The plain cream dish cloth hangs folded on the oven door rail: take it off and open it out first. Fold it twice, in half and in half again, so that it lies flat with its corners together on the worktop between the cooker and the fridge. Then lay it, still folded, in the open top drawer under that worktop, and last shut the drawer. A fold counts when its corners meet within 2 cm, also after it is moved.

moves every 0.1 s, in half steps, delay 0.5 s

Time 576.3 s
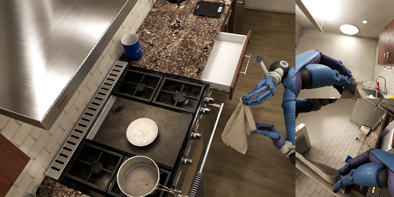C552 R576793406405471506506500600000t515533644i523545643m506547643r489542638e657826494 L563741417410525463485560578000t513463643i523454642m506452642r490458638e694770372

hold
hold
L502496504502502500500
R503494512504500500500 L502498502516508501500
R503494520506500498500 L504500498530516504500
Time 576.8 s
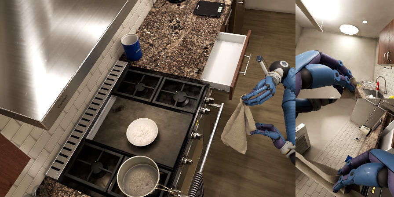C552 R576793406405471506506500600000t515533644i523545643m506547643r489542638e657826494 L563741417410525463485560578000t513463643i523454642m506452642r490458638e694770372

R503496526506500498500 L504500498534520504500
R505494524506498498500 L504500498536522504500e513538483
R505494524506498498500 L502500496536522504500
R503494524506500498500 L502500496536520506500
R503496524506500498500 L500504496536520504500e513538485
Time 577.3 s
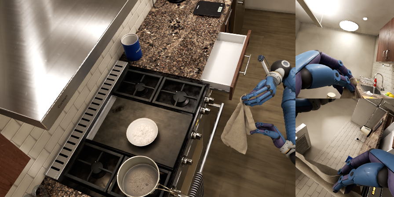C552 R576793407404471506506498600000t515533644i523545643m506547643r489542638e657826495 L563741417409527469488553584000t513463643i523454642m506452642r490458638e694771371

R501494524508500498500 L500506496536520504500t503480497
R502494530510500495500 L498504496536518502500
R502488538512498495500e492518538 L496506496538518498500
R501488554516498493500e499540554 L492506496538514492500
R499486566522498493500e505556562 L490510495537510488500
